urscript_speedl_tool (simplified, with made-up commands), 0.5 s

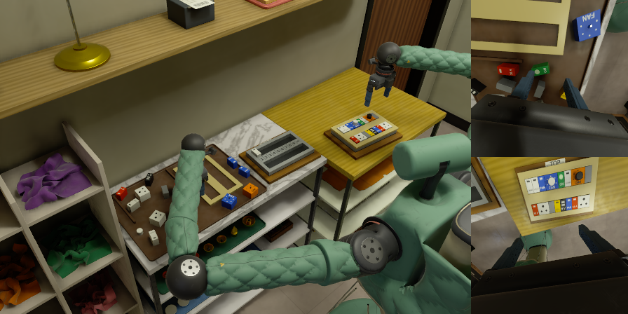R 593 1024 1515, 0 100 0, 81 0 58, 110. L -147 1183 1153, 0 100 1, 50 1 -87, 59. Base. Camera 2130, 0 67 75, 100 0 0

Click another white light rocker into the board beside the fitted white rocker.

right: speedl(in_tool([0.000, -0.001, 0.000, 0.00, 0.00, 0.00]), a=5)
right: rq_move(0)
left: speedl(in_tool([-0.253, 0.085, 0.000, 0.00, 0.00, 0.07]), a=5)
left: rq_move(119)
set_base([0.000, 0.000, 0.000])
